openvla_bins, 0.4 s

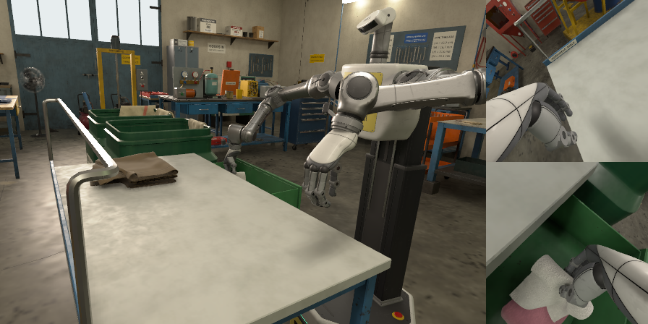R -50 76 1666, 25 95 -19, -49 30 82, 8, tips 17 42 132, 25 65 135, 6 67 134, -11 63 131. L 184 73 718, 17 90 40, 80 -36 47, 30, tips 15 -28 135, 24 -73 135, 7 -73 135, -11 -74 131. Base. Camera 1236, 4 -96 -26

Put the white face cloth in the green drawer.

118 139 146 122 129 124 0 128 128 128 128 128 128 128 128 128 128 128 128 128 128 128 128 128 128 72 128 128 128 128 128 128 128 128 128 128 128 128 128 128 128
